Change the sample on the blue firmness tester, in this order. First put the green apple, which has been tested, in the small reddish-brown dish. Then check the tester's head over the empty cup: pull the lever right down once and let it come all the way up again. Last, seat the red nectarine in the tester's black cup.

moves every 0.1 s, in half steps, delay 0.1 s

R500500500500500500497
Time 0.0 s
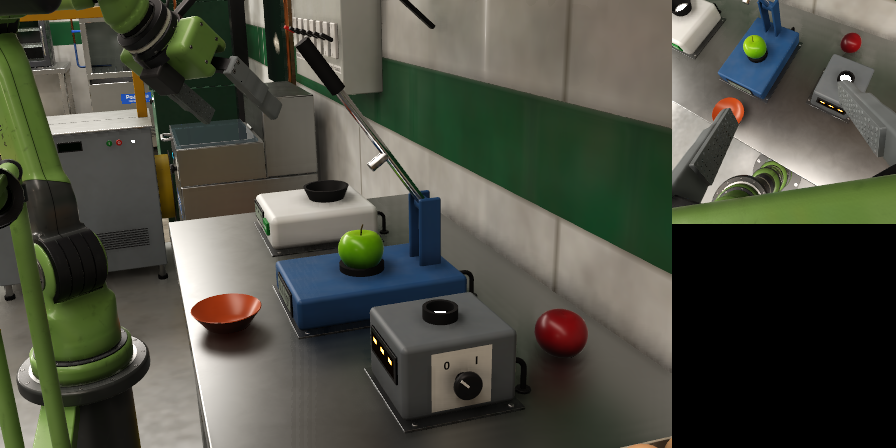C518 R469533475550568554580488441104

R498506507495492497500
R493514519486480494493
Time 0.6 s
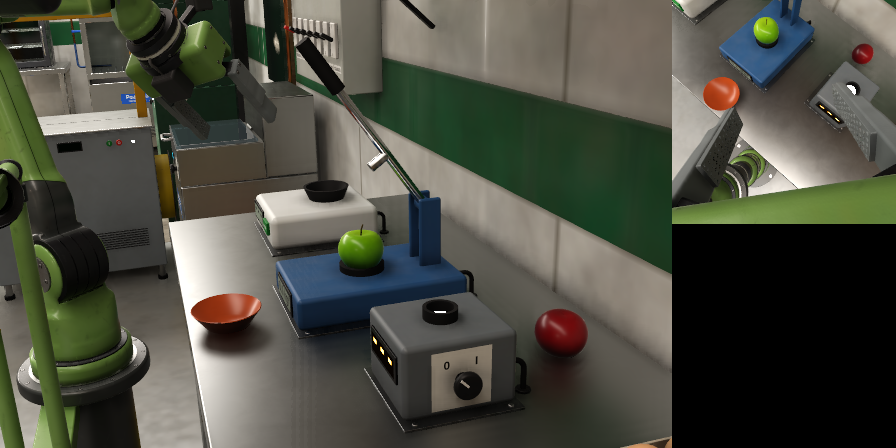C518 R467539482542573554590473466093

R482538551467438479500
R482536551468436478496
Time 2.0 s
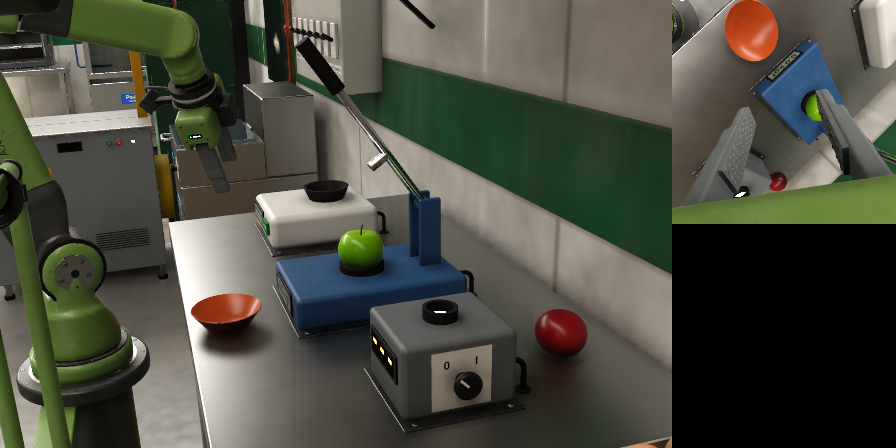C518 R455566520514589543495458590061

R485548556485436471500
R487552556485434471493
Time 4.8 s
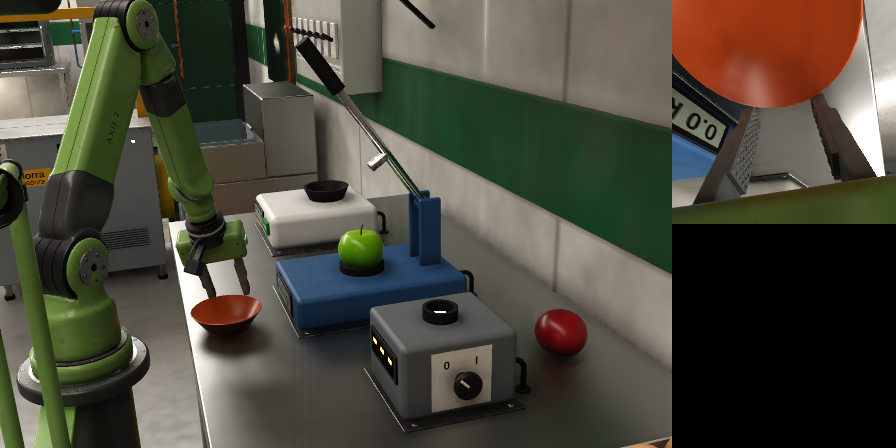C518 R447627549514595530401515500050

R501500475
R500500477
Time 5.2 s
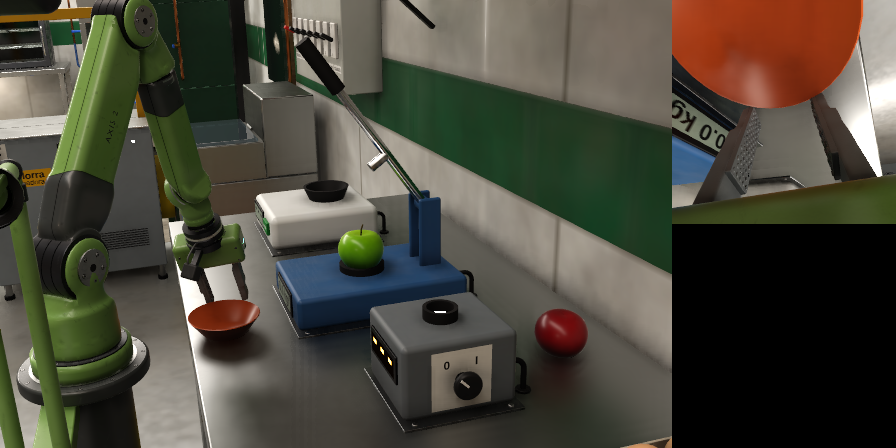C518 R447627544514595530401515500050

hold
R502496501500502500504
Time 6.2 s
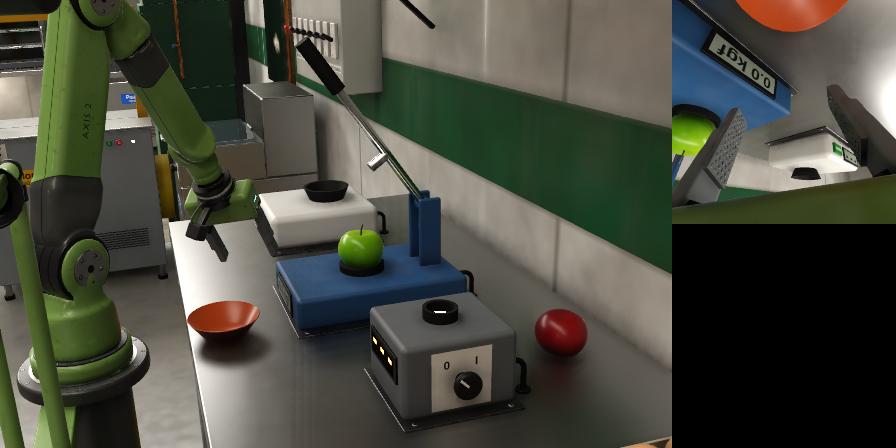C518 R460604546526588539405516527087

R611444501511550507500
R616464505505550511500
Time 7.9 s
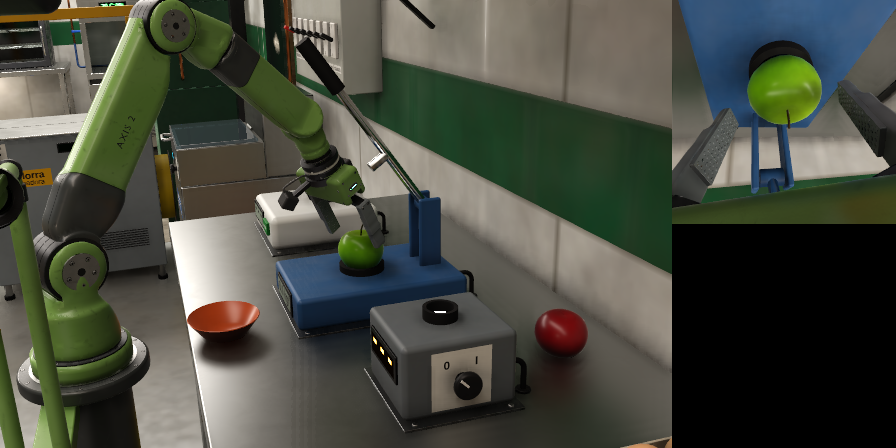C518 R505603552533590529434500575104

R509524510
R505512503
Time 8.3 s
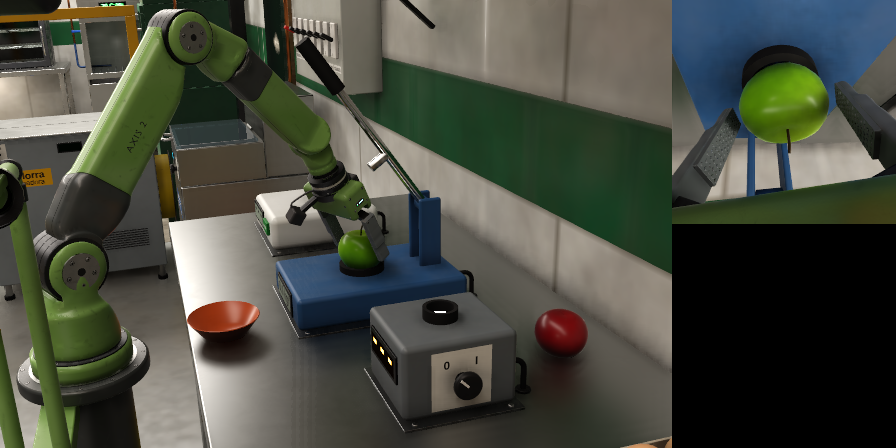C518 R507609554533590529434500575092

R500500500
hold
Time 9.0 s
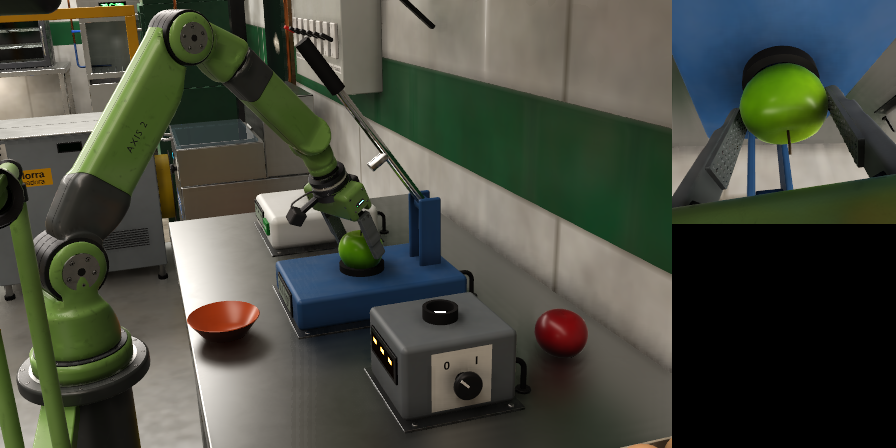C518 R507609554532590529434500575079

R452444471499498502500
R428452461495494504500
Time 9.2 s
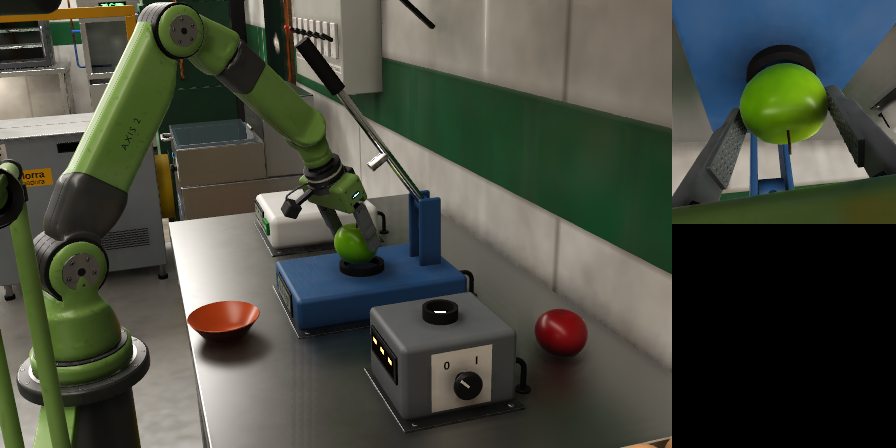C518 R504604552533590529434500575079

R405472453493490506500
R396492452492488507500
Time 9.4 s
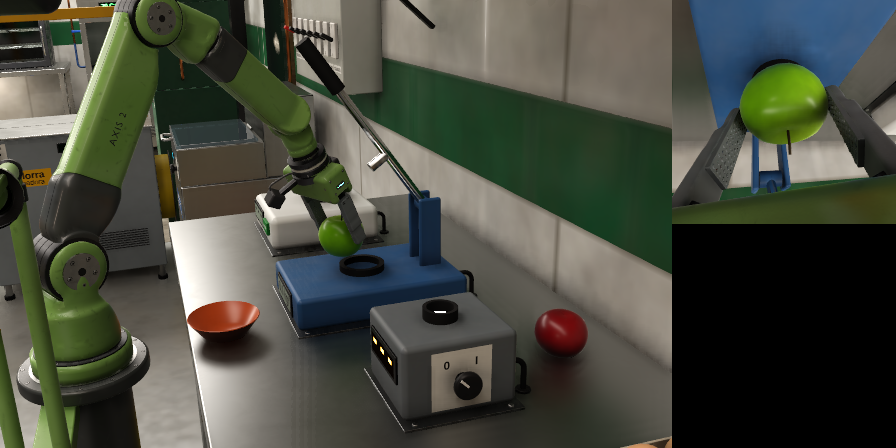C518 R496599548531591528432500573079

R392508451492488509500
R389514449490486509500
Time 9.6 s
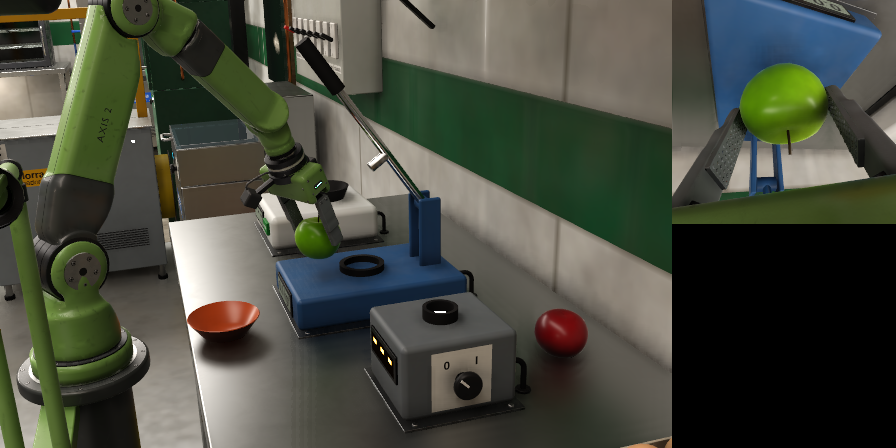C518 R486599543527592527429500570079

R389524449488484510500
R392532451487484512500
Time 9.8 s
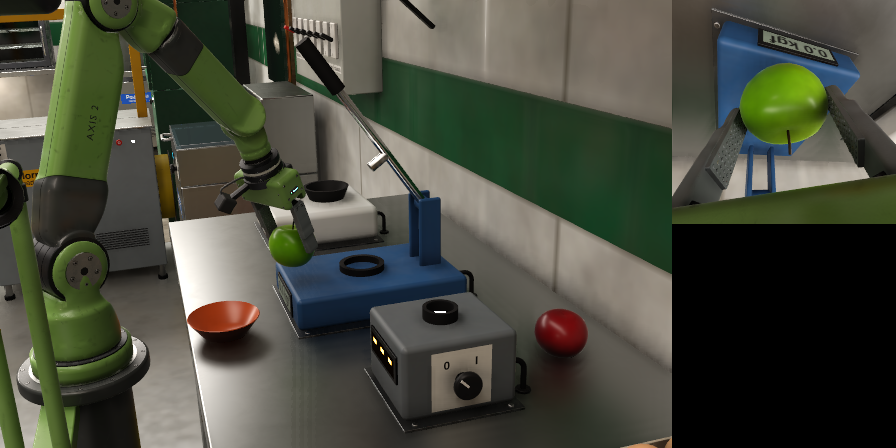C518 R475601538523594525426500567079

R397542453485484513500
R406548457483482513500
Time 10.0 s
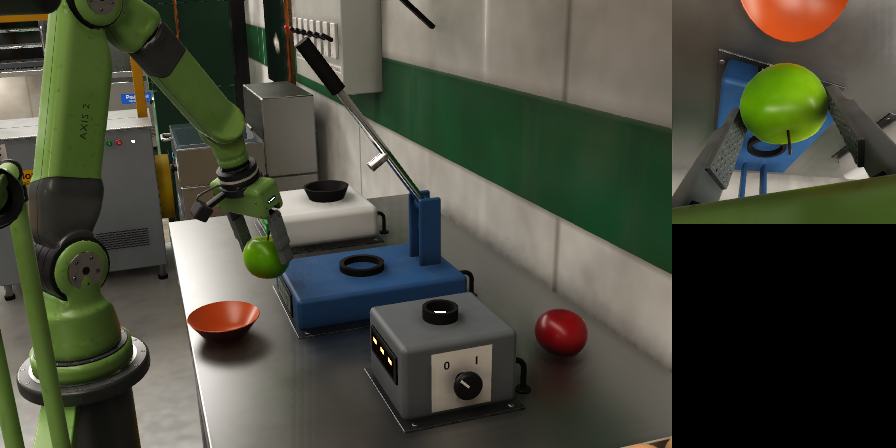C518 R464604533518596522422500563079

R425544464485484513500
R446534472486488510500
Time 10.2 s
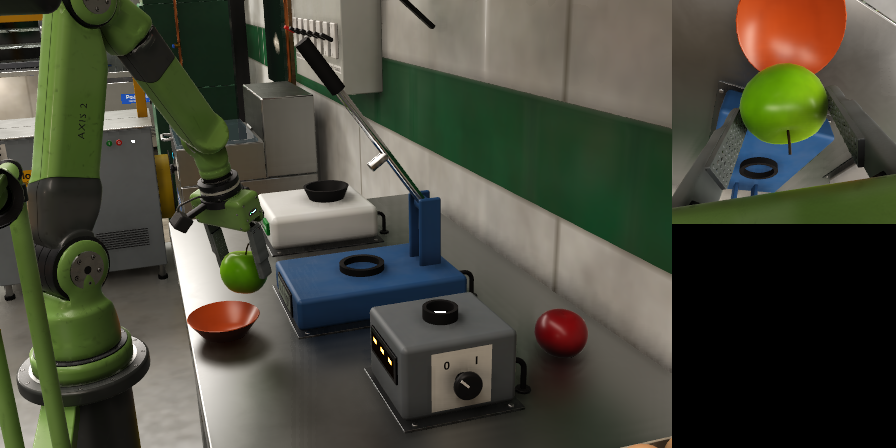C518 R456609529513598518419500558079

R473518485
R488508495497498503500
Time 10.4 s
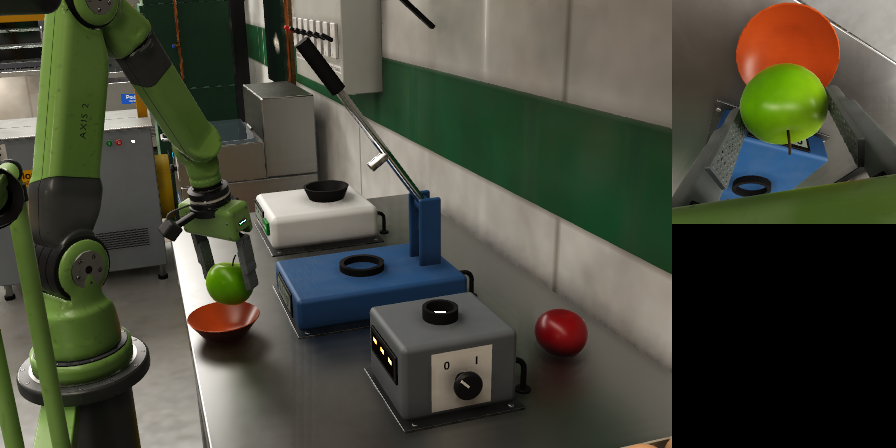C518 R451612527510598514417500555079

hold
hold
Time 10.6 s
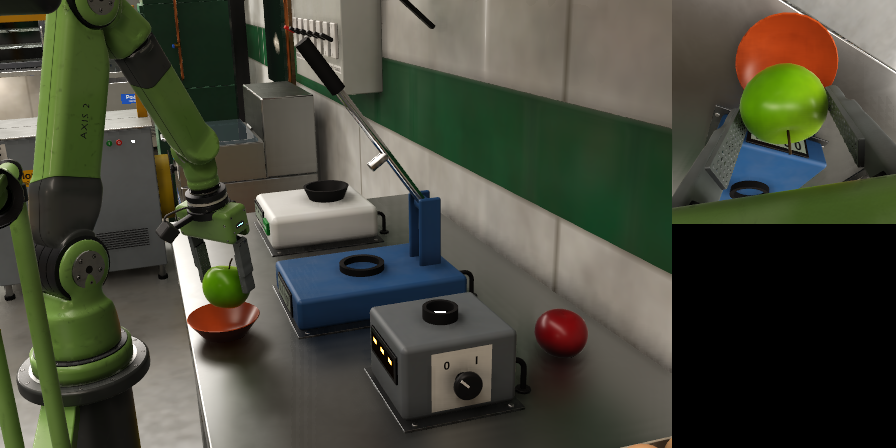C518 R450613527509599514417500555079

hold
R498514499
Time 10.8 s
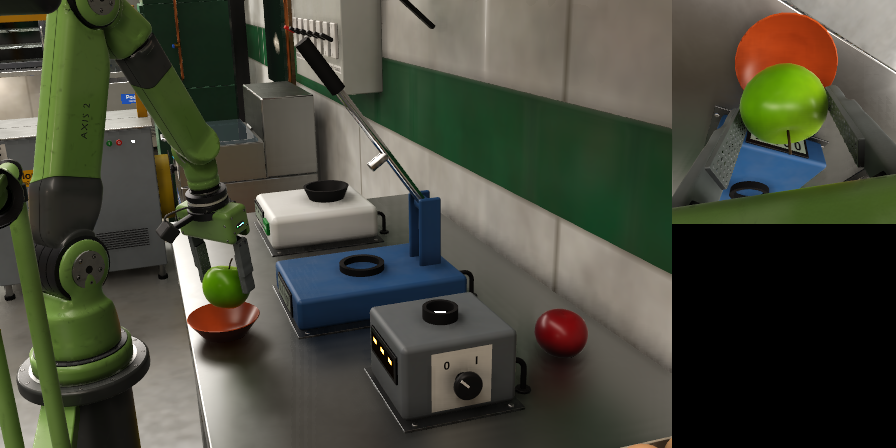C518 R450613527509599514417500555079

R493528498
R489538497
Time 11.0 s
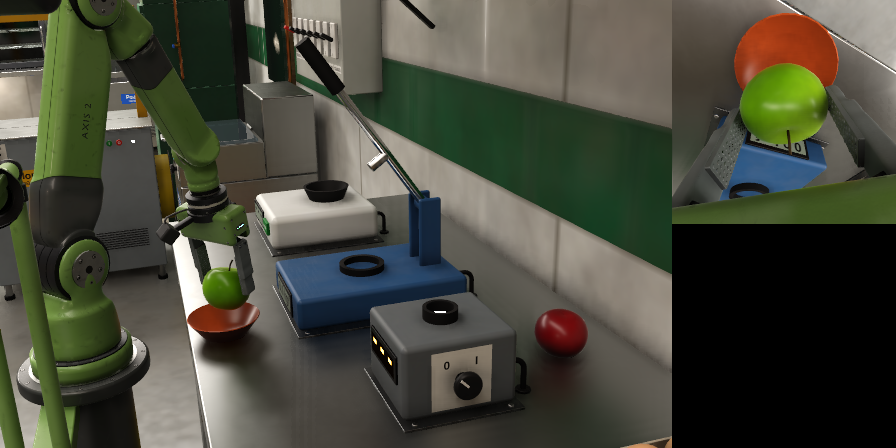C518 R450614527509599514417500555079

R489538497
R491536497
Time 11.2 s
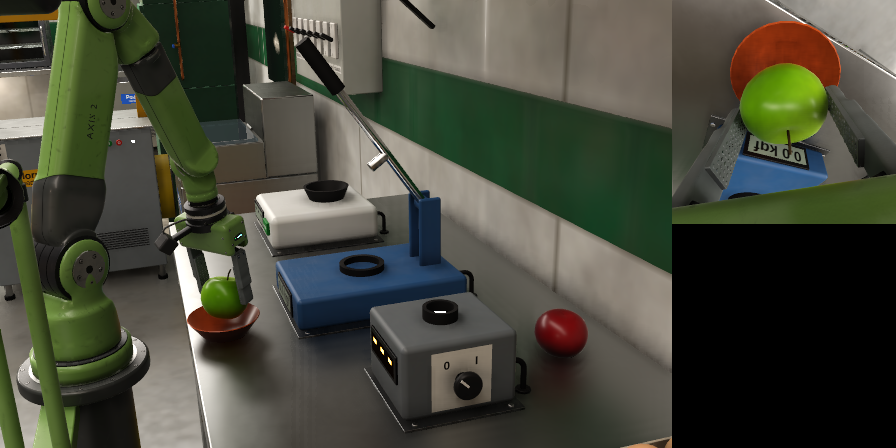C518 R449618527509599514417500555079

R493532496502498499510
R495518497
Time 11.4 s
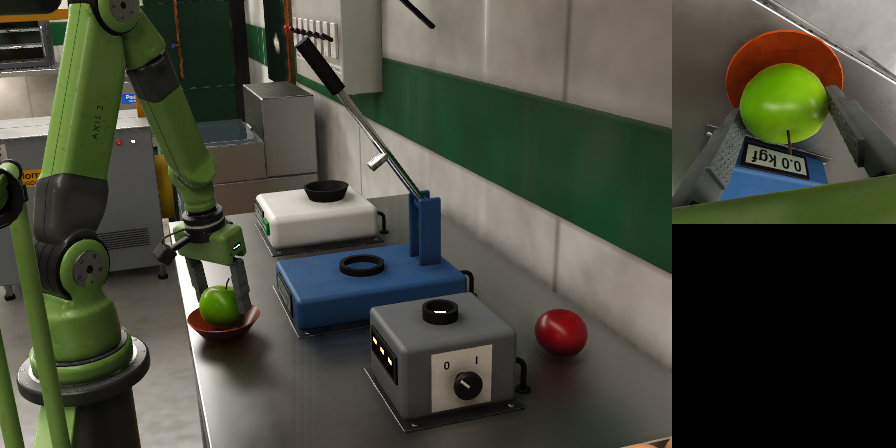C518 R448622526509599514417500555079

R498508499
hold
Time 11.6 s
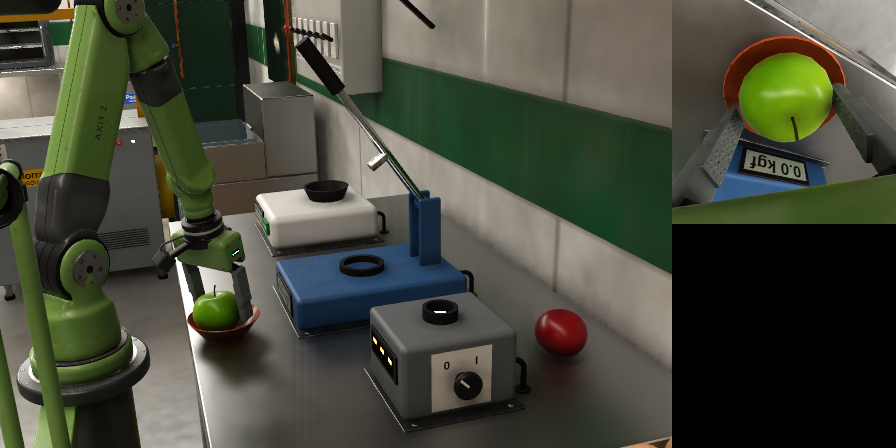C518 R448624526509598515416500555089

hold
hold
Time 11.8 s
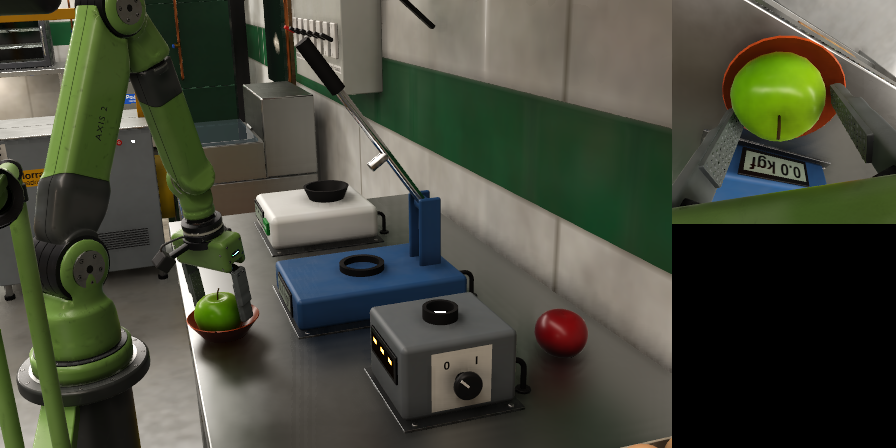C518 R448624526509598515416500554089

hold
hold
R498474499
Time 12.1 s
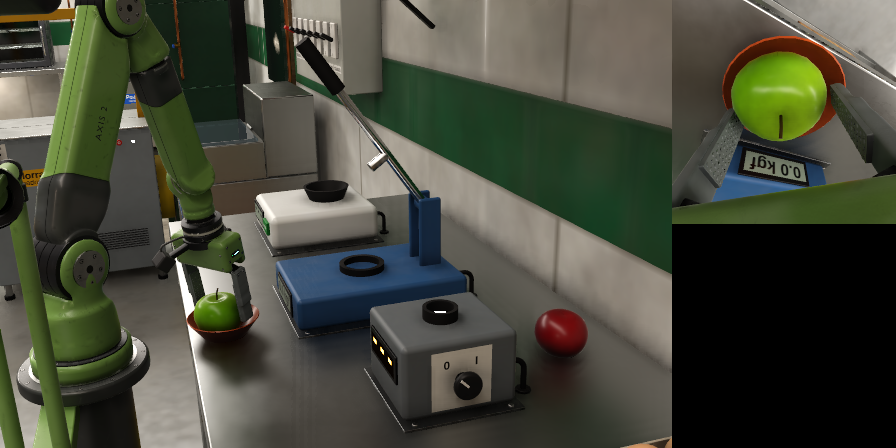C518 R448624526509598515416500554089

R496444495
R496410495
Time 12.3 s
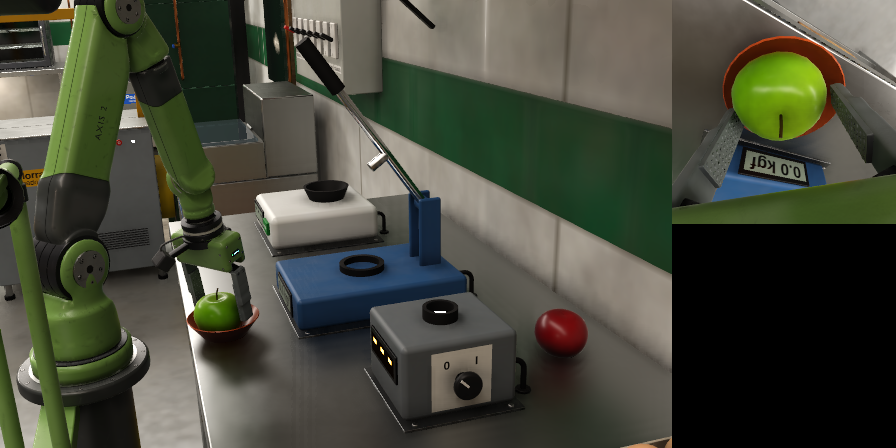C518 R448622526509599515416500555089

R499392498499504498493
R508382506499508496500
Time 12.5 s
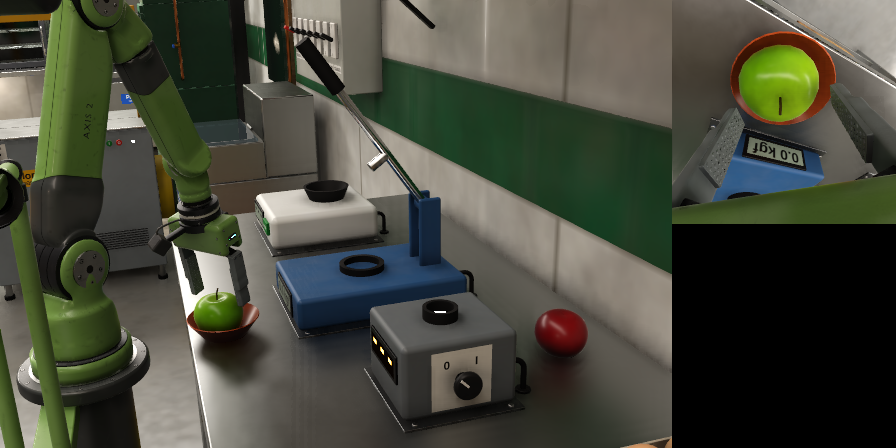C518 R447614525509598515416500554089

R515382514500510494486
R521382521500514494500
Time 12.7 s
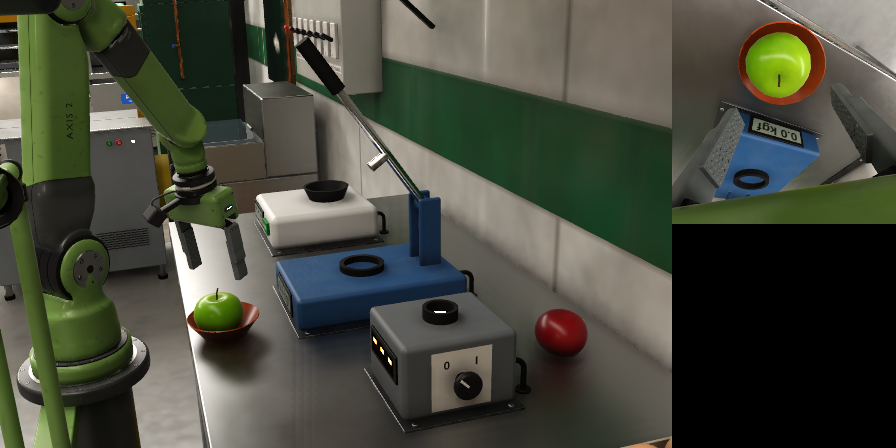C518 R448602526511598515417501556086

R525382528498518492493
R530382531496524493500
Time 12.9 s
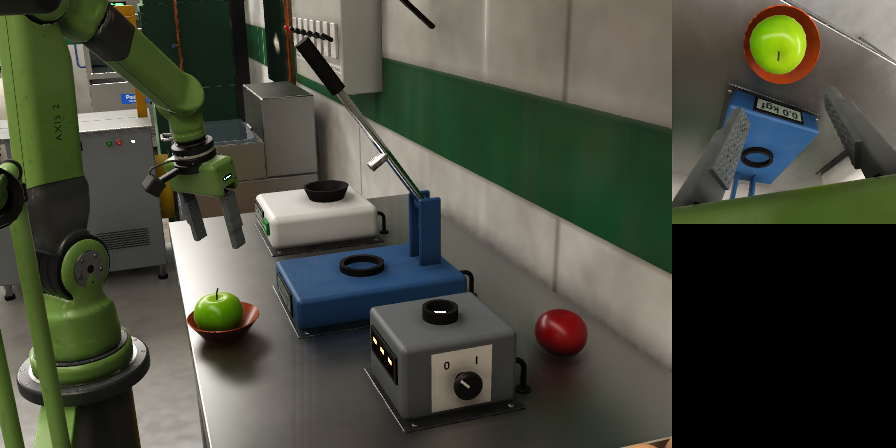C518 R449591527514598514420502560075

R532384530498528492494
R536388531500532492500
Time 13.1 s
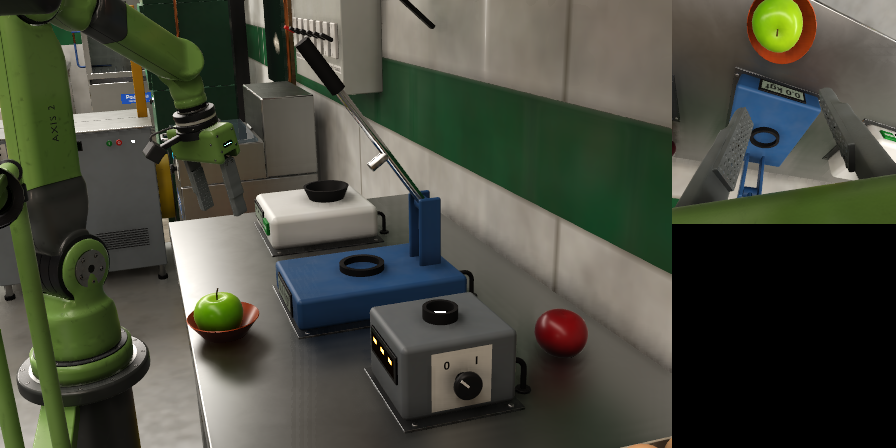C518 R452579530517598512425505566068

R543388533502536491497
R554392536504540493500
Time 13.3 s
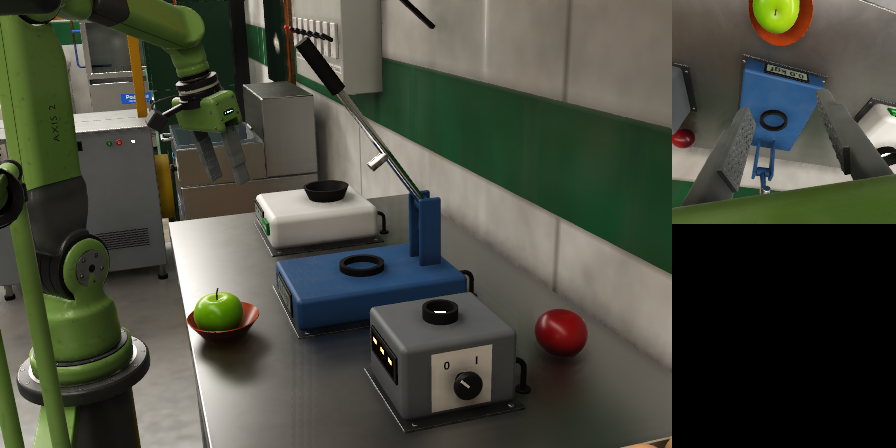C518 R455568533521597510432507573062

R561398536507542494500
R572408539510542493500
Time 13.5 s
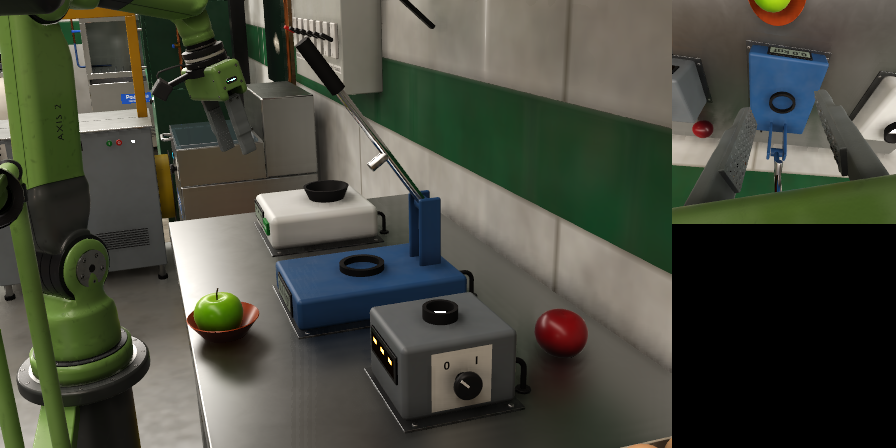C518 R460557536524597508442508581059

R581418541512540492500
R587430539511534495500
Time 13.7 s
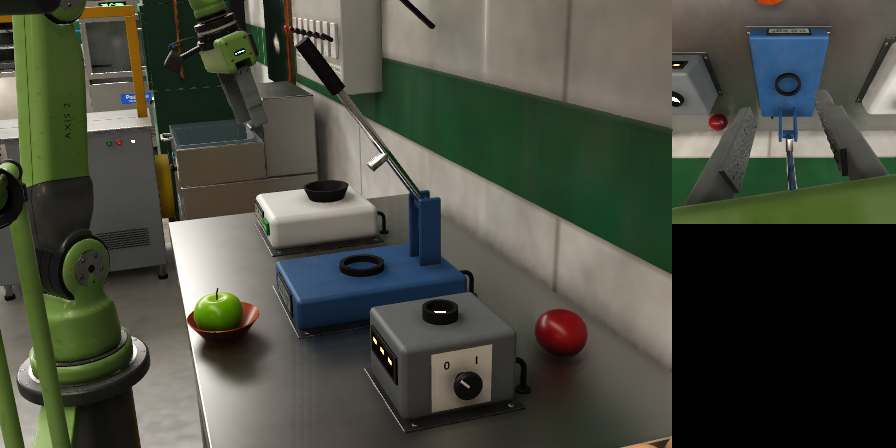C518 R467547540527596507455506589059

R590444536509528495500
R591460532507518496500
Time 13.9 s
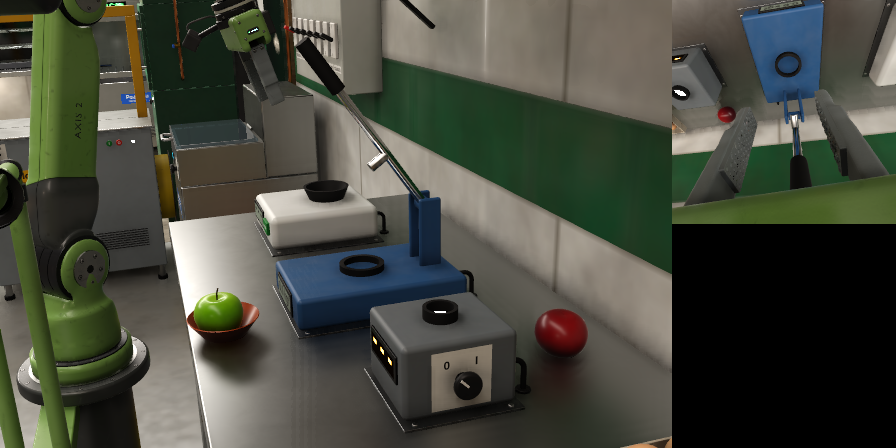C518 R475540544530595508466503594059

R588472528505510496500
R571484521
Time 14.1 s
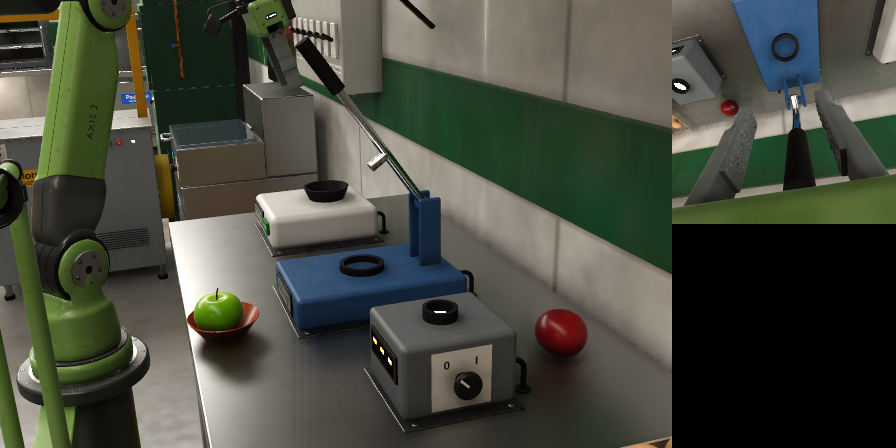C518 R486535547532594508473501596059

R548492515501500498462
R528496509
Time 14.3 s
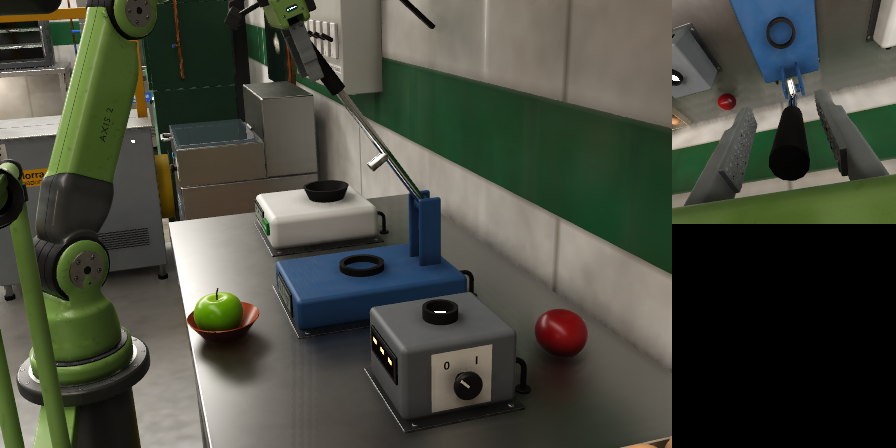C518 R491533549532594508474500597059

R514498504
hold
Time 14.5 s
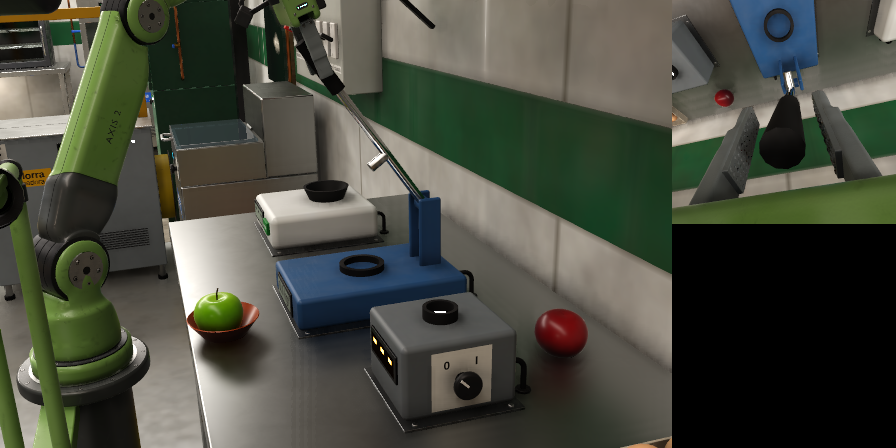C518 R494533550533594509474500597048

R502500501
hold
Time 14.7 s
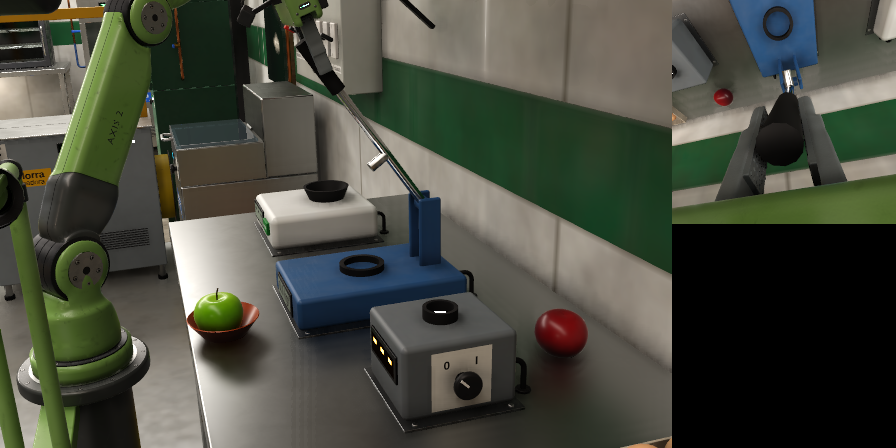C518 R494533550533594509474500597026

hold
R501500498500500500494
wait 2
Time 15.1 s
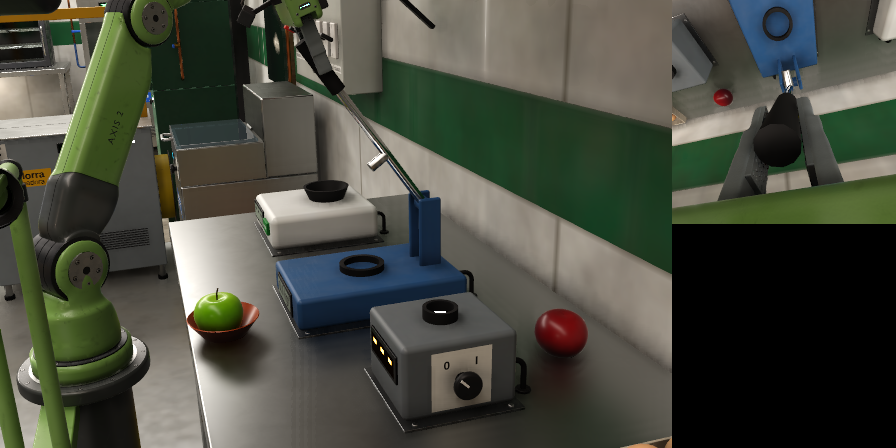C518 R494533550533594509474500597026

R493506496
R481516491
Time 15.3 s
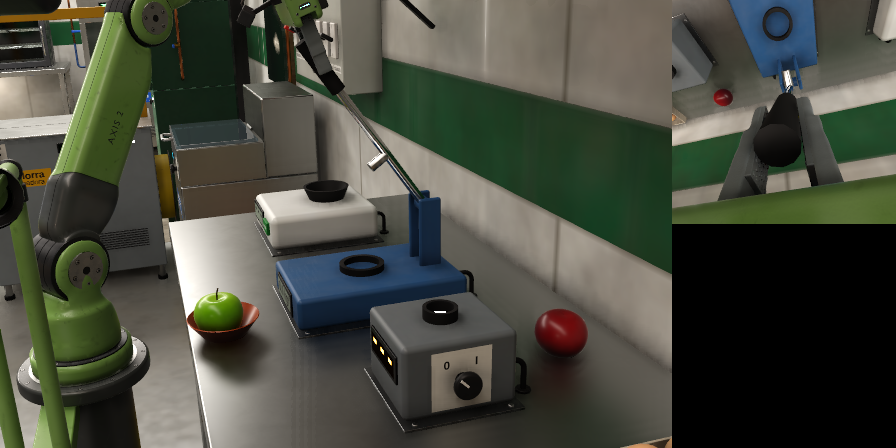C518 R494533550533594509474500597025

R465530487
R452542485498500507500
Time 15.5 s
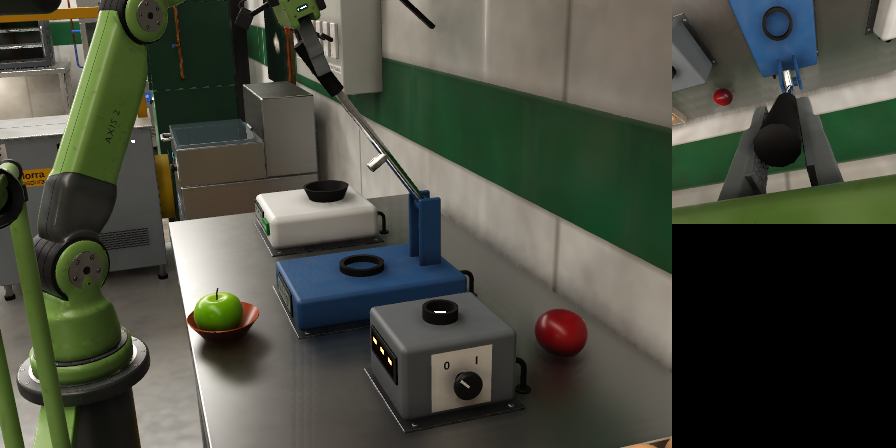C518 R493534550534593509474500597026

R442556482
R434570480498500509500
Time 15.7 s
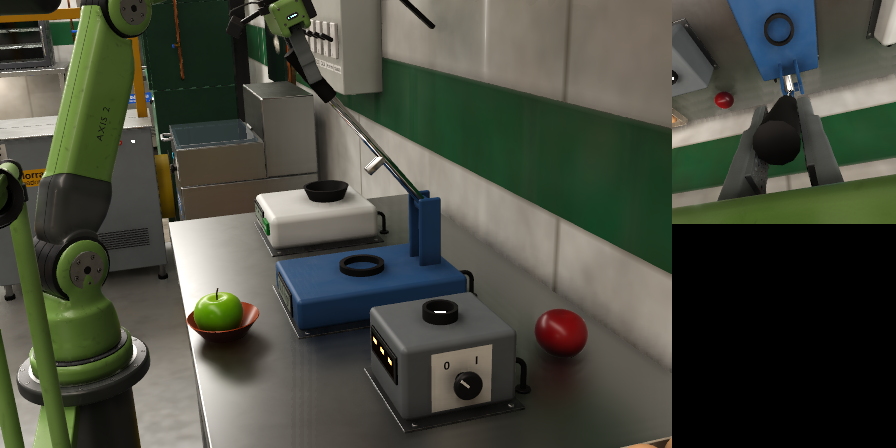C518 R489537549535593509474500597025

R429584477498500509500
R429594477497500509500
